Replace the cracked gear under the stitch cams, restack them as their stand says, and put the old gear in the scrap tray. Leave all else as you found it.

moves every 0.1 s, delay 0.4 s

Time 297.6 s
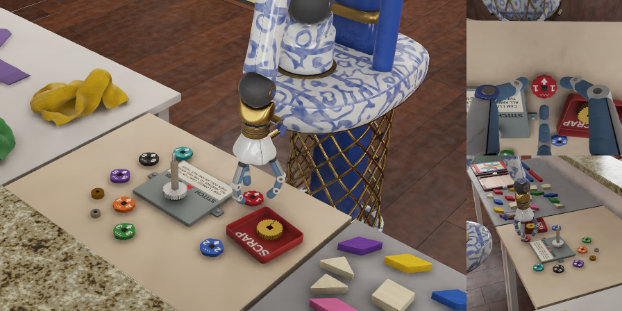C534 R512737567500600500532500405059t500463646i533519646m467519647e527601598

Rt500505500i495498500m504497500
R500500500t500504499i494497498m505497498
Rt500510497i487493495m513493495
R500499500t500516494i480488491m520488491
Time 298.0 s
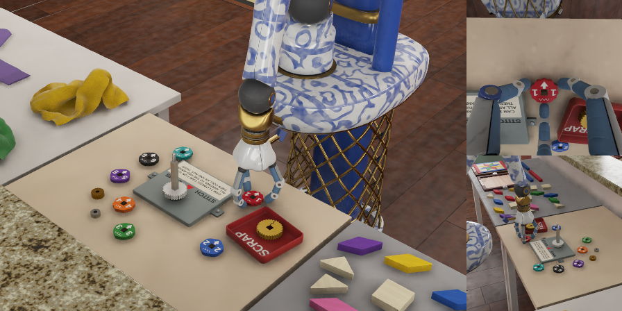C534 R512741567500600500532500405051t500466646i529517646m471517646e526603596

R500494500t500516494i480488491m520488491
R499488500i481489491
R495477500m520489491
R489467500
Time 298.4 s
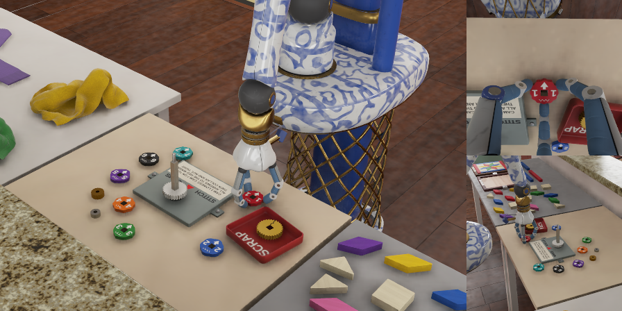C534 R512741567500600500532500405044t500470647i526515646m474515646e526603596

R479461500
R470462500
R464466500
R460469500
